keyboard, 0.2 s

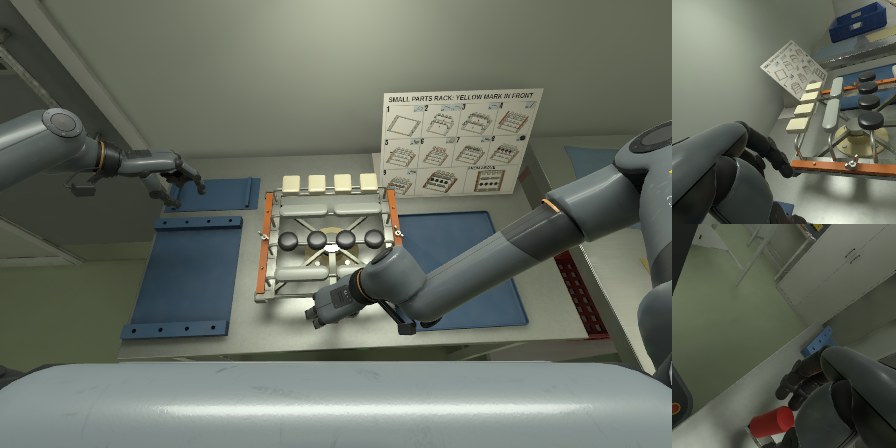R -2 649 153, -1 99 14, -96 3 -29, 45, tips 17 15 124, 26 77 125, 6 76 125, -13 40 67. L -323 522 376, 23 97 -12, -76 11 -64, 24, tips 17 -18 124, 26 -74 125, 6 -44 75, -13 -40 66. Base. Head 0 60. Camera 753, 0 87 50, 100 0 0

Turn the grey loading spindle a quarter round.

R> f1 x1 thumb 0 -2 0
